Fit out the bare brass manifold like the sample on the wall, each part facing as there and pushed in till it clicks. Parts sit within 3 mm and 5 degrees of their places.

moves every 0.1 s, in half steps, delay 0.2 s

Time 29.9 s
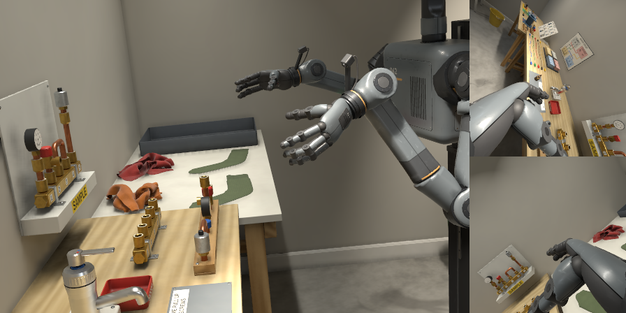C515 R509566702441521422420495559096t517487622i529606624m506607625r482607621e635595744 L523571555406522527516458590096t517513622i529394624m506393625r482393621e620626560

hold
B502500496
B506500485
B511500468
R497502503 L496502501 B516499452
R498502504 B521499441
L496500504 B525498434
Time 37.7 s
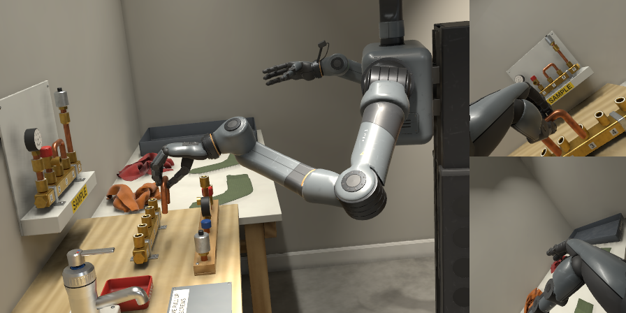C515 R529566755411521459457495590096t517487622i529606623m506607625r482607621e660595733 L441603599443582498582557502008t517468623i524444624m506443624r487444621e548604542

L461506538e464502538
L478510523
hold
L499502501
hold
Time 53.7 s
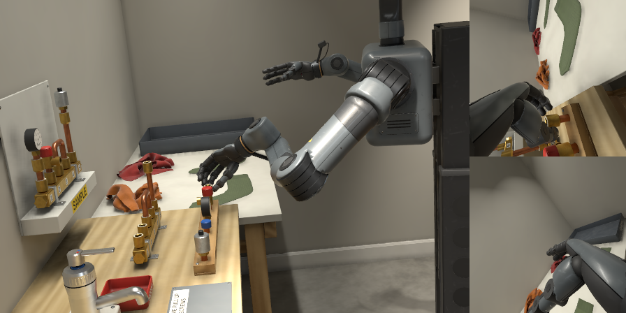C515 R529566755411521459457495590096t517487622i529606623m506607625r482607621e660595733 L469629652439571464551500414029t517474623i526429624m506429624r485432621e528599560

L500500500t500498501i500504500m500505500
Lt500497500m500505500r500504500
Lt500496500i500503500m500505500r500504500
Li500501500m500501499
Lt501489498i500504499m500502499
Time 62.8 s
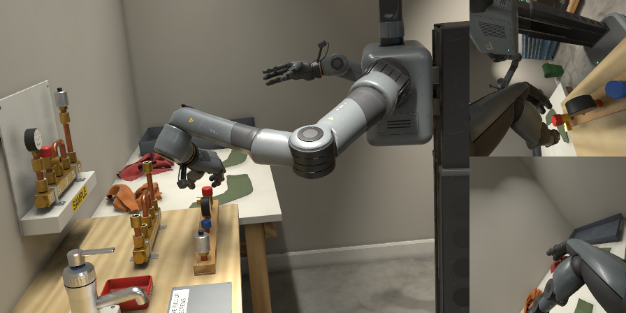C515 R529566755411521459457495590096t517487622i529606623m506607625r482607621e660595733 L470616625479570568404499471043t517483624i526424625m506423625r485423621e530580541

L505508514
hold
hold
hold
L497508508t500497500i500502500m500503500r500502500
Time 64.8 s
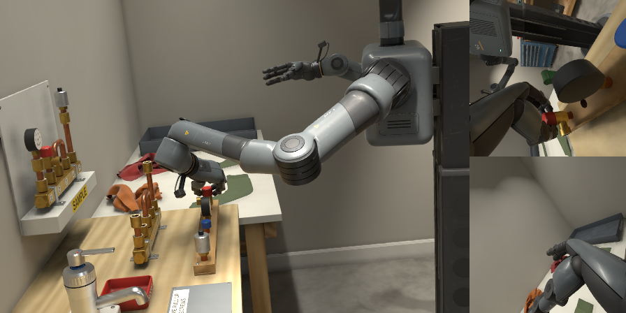C515 R529566755411521459457495590096t517487622i529606623m506607625r482607621e660595733 L468626636481570569404500474024t517473623i525432624m506433625r486437621e525586551

L500466500500496500500i499512497
L501446501500484500500
L503436500500466500500e521474454
L502432496500448500500
L500432492500434497500
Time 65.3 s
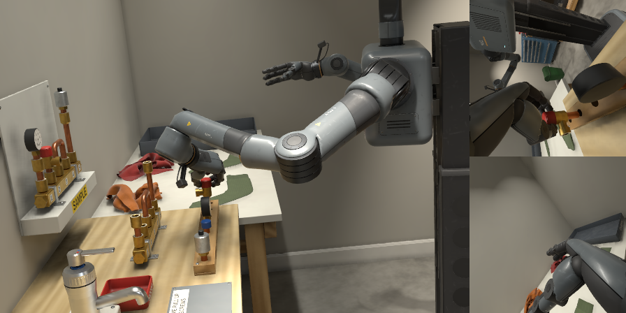C515 R529566755411521459457495590096t517487622i529606623m506607625r482607621e660595733 L468614636470571564410500457023t517472623i525433625m506433625r486439621e527583546

L498432489501426499500
L492436485501426499500
L485440481501426499500
L480446475501426499500
L475454469501426499500
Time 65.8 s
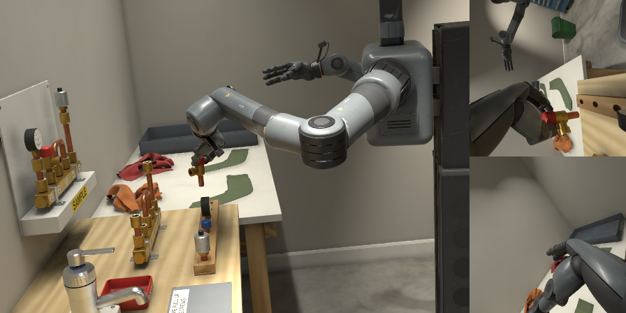C515 R529566755411521459457495590096t517487622i529606623m506607625r482607621e660595733 L465599631439572535451501413023t517472623i525433625m506433625r486439621e539570530

L471460465501428499500
L465470461500428500500
L458478457500424500500
L456488454500424500500
L454494452500424500500
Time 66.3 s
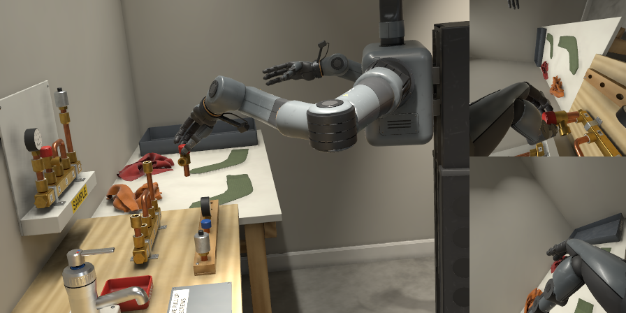C515 R529566755411521459457495590096t517487622i529606623m506607625r482607621e660595733 L456590620432572489516501401023t517472623i525433625m506433625r486439621e540566528

L453502451500424500500
L453508451500424500500
L453514451499424499500
L453516451499424499500
L453522451499424499500
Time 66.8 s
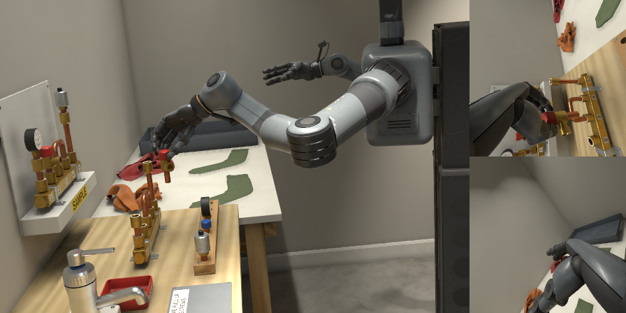C515 R529566755411521459457495590096t517487622i529606623m506607625r482607621e660595733 L444590606454573449575501434023t517472623i525433625m506433625r486439621e529575540

L454526452499424499500
L454530452499424499500e455504573
L457532453499426499500
L464530457499432499500
L471530465500442497500
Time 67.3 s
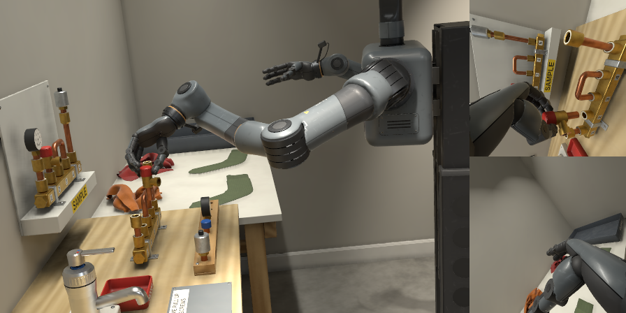C515 R529566755411521459457495590096t517487622i529606623m506607625r482607621e660595733 L433597593498574432600501497023t517472623i525433625m506433625r486439621e517578558

L480528475499462499500
L490524482499480499500
L496514490
hold
L500502500500500500500
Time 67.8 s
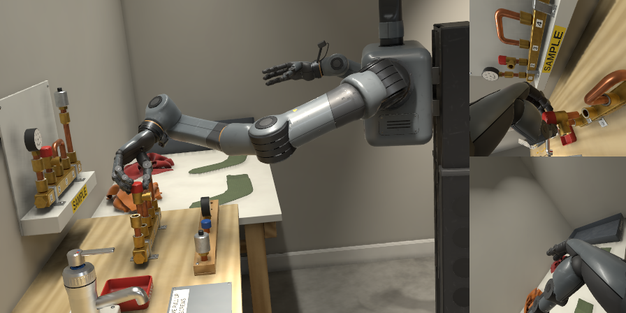C515 R529566755411521459457495590096t517487622i529606623m506607625r482607621e660595733 L429603586519573435596500528023t517472623i525433625m506433625r486439621e513578569

L501500501
L501502501
L504514507500504500500
L505528512500506500500
L503530503
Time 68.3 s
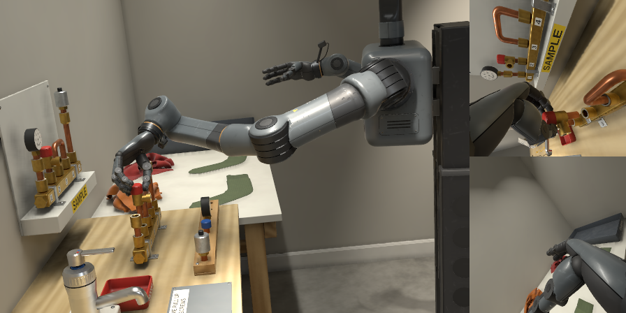C515 R529566755411521459457495590096t517487622i529606623m506607625r482607621e660595733 L429605587518573435596500527023t517472623i525433625m506433625r486439621e514579569

L498524491
L499518493
L500514500
L501508504
hold
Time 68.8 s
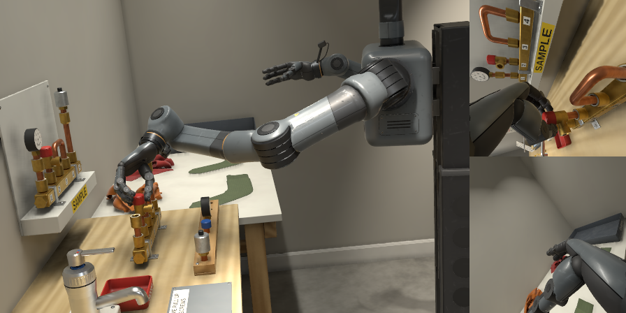C515 R529566755411521459457495590096t517487622i529606623m506607625r482607621e660595733 L429611587517573434597500526023t517472623i525433625m506433625r486439621e515581568

hold
hold
L501514499t502478493i499514496m500509497
L501526499500498497500t505464484i498522492m500514495
L503534497t507457477i498527489m500516493
L502534496502498496500m500517493
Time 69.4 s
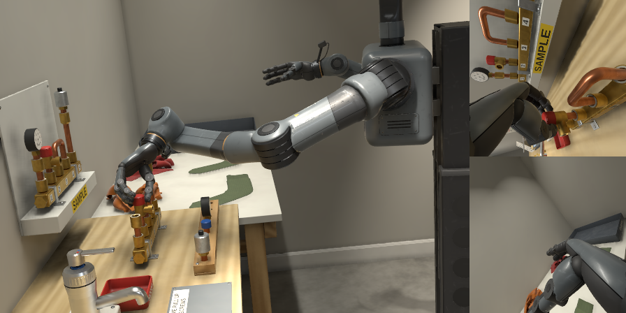C515 R529566755411521459457495590096t517487622i529606623m506607625r482607621e660595733 L429612587517573434597500526023t516472623i525433624m506433625r486439621e515582569

L505542493502498493500t508458478i498528488m500519493
L505550493t509458478i498528489m500518494
L505552493
hold
L500528492502500493500
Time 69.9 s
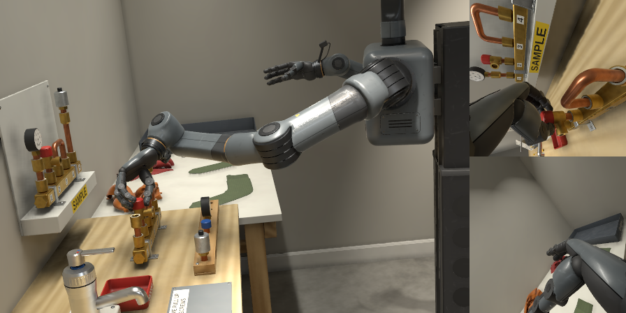C515 R530566756411521459457495590096t517487622i529606623m506607625r482607621e660595733 L430617588519573434596500527020t511468621i525433624m506430626r486439621e515584571

hold
hold
L502520496500500497500
L501512499500500500500t509468486i498521493m500515495e502498493
L501506499t503489497i499507499m500506499
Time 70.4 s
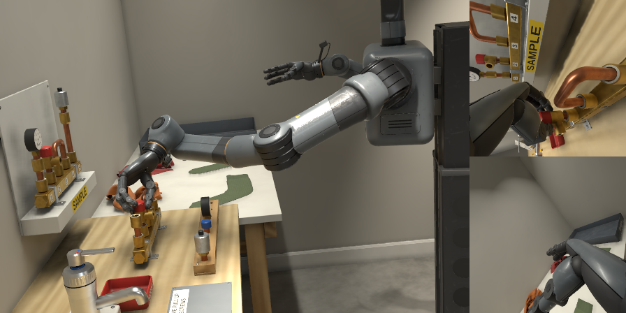C515 R530566756411521459457495590096t517487622i529606623m506607625r482607621e660595733 L430617588519573434596499527020t511468621i525433624m506430626r486439621e515584570

L500502500t500501500i500499500m500499500
L500502500t500501500i500499500r500498500
Lt500501500i500498500m500498500r500497500
L501500499500500500500t500501500i500498500r500496500
Lt501507500i501495500m500495499r499492500
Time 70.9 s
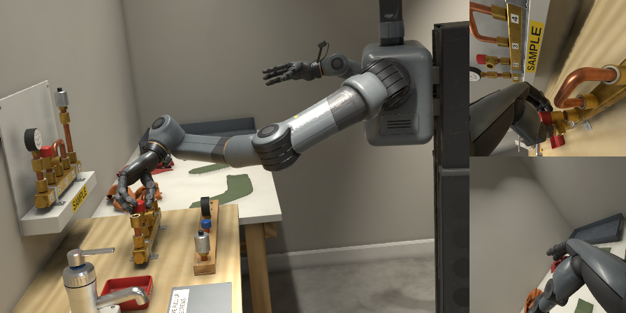C515 R529566755411521459457495590096t517487622i529606623m506607625r482607621e660595733 L430617588519573434596499527025t510470622i526431625m506427626r486438621e515583570

Lt505514501i501489500m500492498r499488500
Lt505512502i501491500m500495499r499489500
Lt505507501i500496500m500500499
L500498503i500502500
L497488511
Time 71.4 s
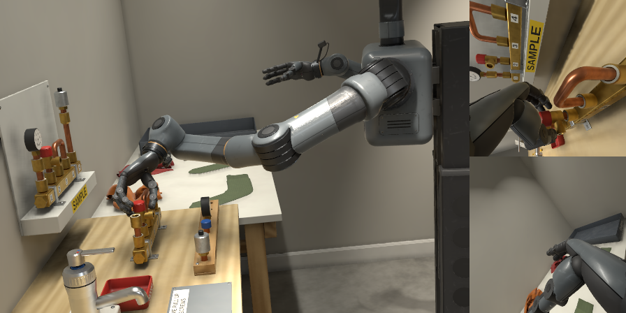C515 R529566755411521459457495590096t517487622i529606623m506607625r482607621e660595733 L430617588519573434596500527045t514483623i526421625m506421625r485425621e515583570

L496476522
L507462540500506500500
L520452555500510500500t501498500i500503500m500503500r500502500
L548460565497514500500t501495500m500501500r500503500
L570476566497514500500t502481497i499511498m500505499
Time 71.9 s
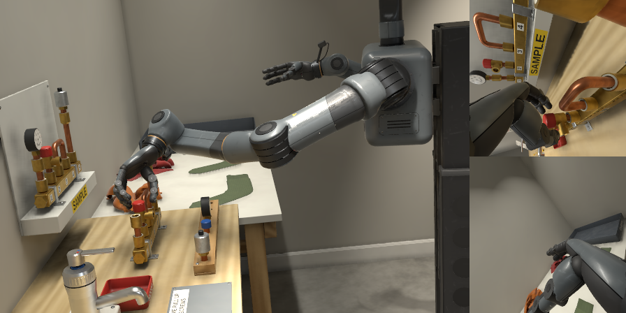C515 R529566755411521459457495590096t517487622i529606623m506607625r482607621e660595733 L430611594517573434597500524043t516483623i526424625m506423624r485424621e514581573

L575494556499512499500t500499500i500501500m500501500e511516488
L567502547499512499500t501488498i499508499m500506499e505502485
L567512544499512499500t499508502i500496501m500500501e490452471
L577526546499512499500e482420468
L584536542499512499500e485428478
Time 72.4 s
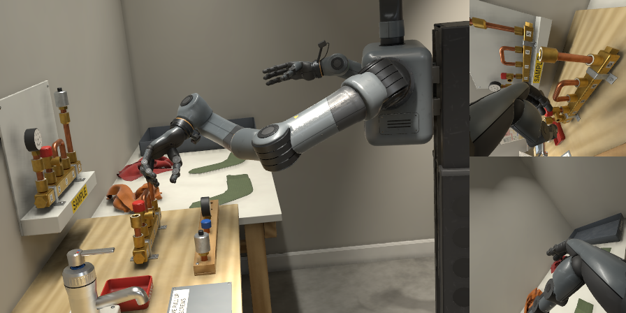C515 R529566755411521459457495590096t517487622i529606623m506607625r482607621e660595733 L449607611507572431599500510025t518471622i525432624m506429624r485426621e514580568

L578544535500510497500e493460490
L562544527500508497500e496478498
L540536512499506499500e497486500
L522526504e500496497
L508512500501500499500
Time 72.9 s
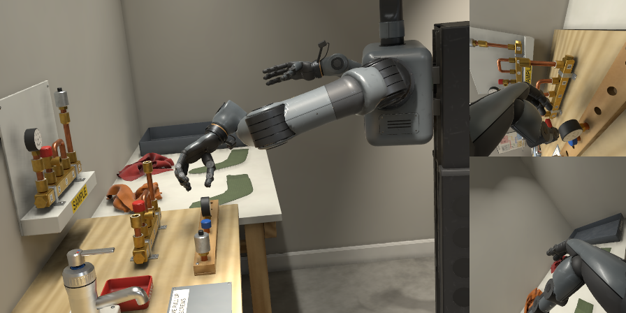C515 R529566755411521459457495590096t517487622i529606623m506607625r482607621e660595733 L467617619501571429600500501036t517479624i526427625m506427625r485427621e512569566

L503504500
hold
hold
L501510489t500496500i500504500m500504500r500503500
L501520477501502501500t500493499i500503500m500502500r500504500
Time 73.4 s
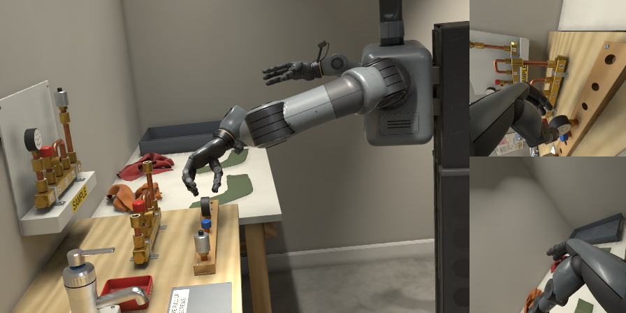C515 R529566755411521459457495590096t517487622i529606623m506607625r482607621e660595733 L468619619501571430600499501036t517479624i526427625m506427625r485427621e512569565

L502528469t500497500m500502500r500501500
L502534463500502500500t500495499i500502499m500502499r500505500
L502530469t501491498i500506499m500504499r501506500
L501522477t500496500i500505500m500505500r500504500
L499510490r500504500
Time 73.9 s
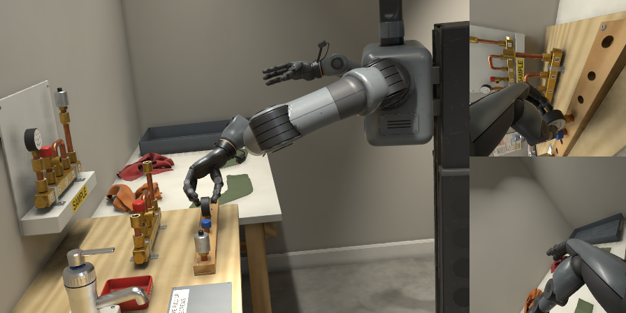C515 R529566755411521459457495590096t517487622i529606623m506607625r482607621e660595733 L468626611500571430600500499024t517472623i525432624m506431624r486432621e515571559

Lt500505501i500498500m500504500r500504500
Lm500505500
L501502499m500505500r500504500
Lm500505500r500504500
Lt500497499m500501499r500502500
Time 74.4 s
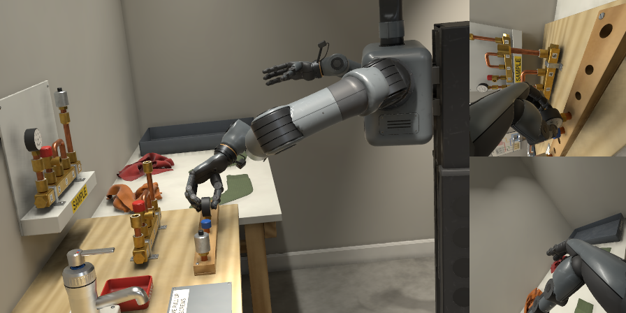C515 R529566755411521459457495590096t517487622i529606623m506607625r482607621e660595733 L468627610500571430600500499023t517474624i525432624m506437625r486438621e515571558

L500496500t501489498i500504500m500502499
L500484500t501482495i499508498m500503498
L499466499t501481495i499510498m500506498
L493440495m500508497r500504499e498468491
L486422488m500509497e499460487
